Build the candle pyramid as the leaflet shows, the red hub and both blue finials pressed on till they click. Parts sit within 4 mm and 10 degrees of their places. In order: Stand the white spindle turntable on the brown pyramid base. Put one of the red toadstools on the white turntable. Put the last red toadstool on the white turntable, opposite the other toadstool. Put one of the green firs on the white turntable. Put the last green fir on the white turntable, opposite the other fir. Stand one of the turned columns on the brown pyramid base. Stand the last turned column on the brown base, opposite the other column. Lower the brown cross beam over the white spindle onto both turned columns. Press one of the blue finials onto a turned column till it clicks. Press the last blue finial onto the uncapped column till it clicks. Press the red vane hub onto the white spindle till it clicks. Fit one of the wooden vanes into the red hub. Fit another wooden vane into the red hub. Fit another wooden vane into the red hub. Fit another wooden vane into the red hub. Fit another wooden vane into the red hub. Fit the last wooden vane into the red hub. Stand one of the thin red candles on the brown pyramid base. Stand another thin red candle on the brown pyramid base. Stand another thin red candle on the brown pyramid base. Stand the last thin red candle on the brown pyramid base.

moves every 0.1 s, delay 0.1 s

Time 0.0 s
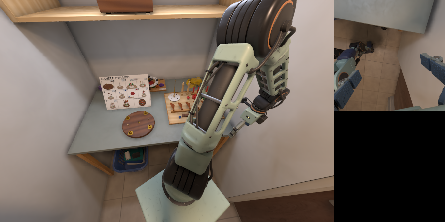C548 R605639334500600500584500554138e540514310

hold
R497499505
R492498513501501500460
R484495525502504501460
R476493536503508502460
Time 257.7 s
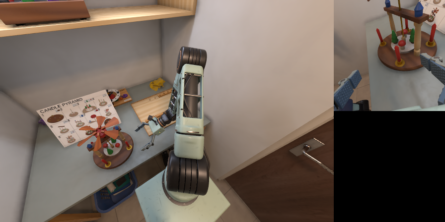C548 R455667332422550463458501591138e522546347

hold
hold
hold
hold
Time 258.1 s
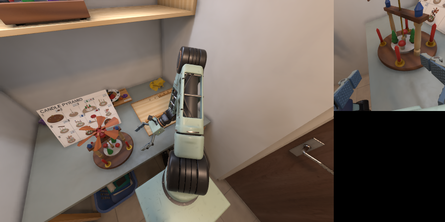C548 R455667332422550463458501591138e522546347

hold
hold
hold
hold
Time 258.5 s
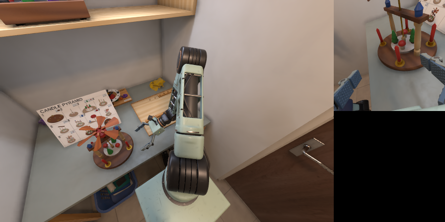C548 R455667332422550463458501591138e522546347

done
